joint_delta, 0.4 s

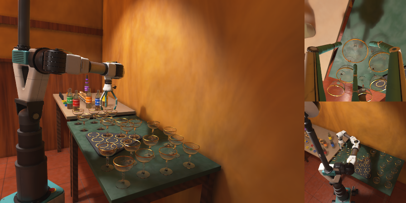R joints 88 12 -94 57 -92 83 -13, 647 21 112, -1 0 -100, -54 -84 0, 102, tips 0 -57 199, 50 29 200, -50 29 199. Torso joints 322. Base. Camera -574 -1139 534, 84 50 -20, 52 -85 7

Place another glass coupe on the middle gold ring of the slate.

R495499498496498495498465t500515500i486492500m514492500 B500500500
